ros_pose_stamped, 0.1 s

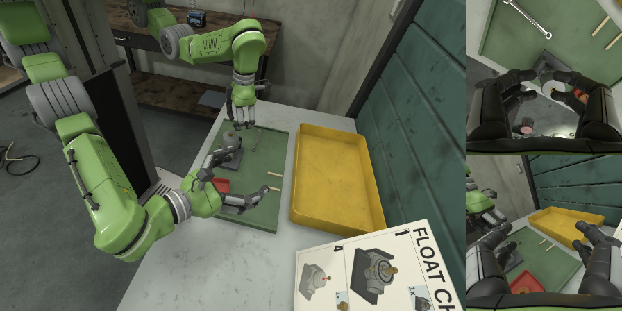R 566 -157 206, 43 89 -14, 87 -45 -18, 101, tips 18 -59 146, 18 58 147, -18 58 147, -18 -58 147. L 453 73 145, 0 0 -100, 70 -71 0, 22, tips 18 19 131, 18 -19 131, -18 -19 131, -18 19 131. Base. Camera 657 -460 591, -26 64 -72, 90 43 7
right_pose: {position: {x: 0.5663, y: -0.1572, z: 0.2055}, orientation: {x: -0.673, y: -0.342, z: -0.523, w: 0.397}}
right_gripper: {position: 0.1011}
right_thumb: {thumb_x: 0.0184, thumb_y: -0.0587, thumb_z: 0.1463}
right_index: {index_x: 0.0184, index_y: 0.0584, index_z: 0.1465}
right_middle: {middle_x: -0.0184, middle_y: 0.0584, middle_z: 0.1465}
right_ring: {ring_x: -0.0184, ring_y: -0.0584, ring_z: 0.1465}
left_pose: {position: {x: 0.4532, y: 0.0734, z: 0.1449}, orientation: {x: -0.925, y: -0.379, z: 0.000, w: 0.002}}
left_gripper: {position: 0.0220}
left_thumb: {thumb_x: 0.0179, thumb_y: 0.0191, thumb_z: 0.1309}
left_index: {index_x: 0.0184, index_y: -0.0188, index_z: 0.1310}
left_middle: {middle_x: -0.0184, middle_y: -0.0189, middle_z: 0.1307}
left_ring: {ring_x: -0.0184, ring_y: 0.0191, ring_z: 0.1308}
base: {forward: 0.0000, left: 0.0000, turn_left: 0.000}

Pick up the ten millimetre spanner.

right_pose: {position: {x: 0.5171, y: -0.1255, z: 0.1699}, orientation: {x: -0.622, y: -0.515, z: -0.426, w: 0.408}}
right_gripper: {position: 0.1016}
right_thumb: {thumb_x: 0.0184, thumb_y: -0.0595, thumb_z: 0.1462}
right_index: {index_x: 0.0184, index_y: 0.0595, index_z: 0.1462}
right_middle: {middle_x: -0.0184, middle_y: 0.0594, middle_z: 0.1462}
right_ring: {ring_x: -0.0184, ring_y: -0.0594, ring_z: 0.1462}
left_pose: {position: {x: 0.4603, y: 0.0807, z: 0.1449}, orientation: {x: -0.793, y: -0.609, z: 0.000, w: 0.001}}
left_gripper: {position: 0.0225}
left_thumb: {thumb_x: 0.0179, thumb_y: 0.0192, thumb_z: 0.1309}
left_index: {index_x: 0.0184, index_y: -0.0189, index_z: 0.1310}
left_middle: {middle_x: -0.0184, middle_y: -0.0194, middle_z: 0.1306}
left_ring: {ring_x: -0.0184, ring_y: 0.0197, ring_z: 0.1308}
base: {forward: -0.0001, left: 0.0001, turn_left: 0.000}
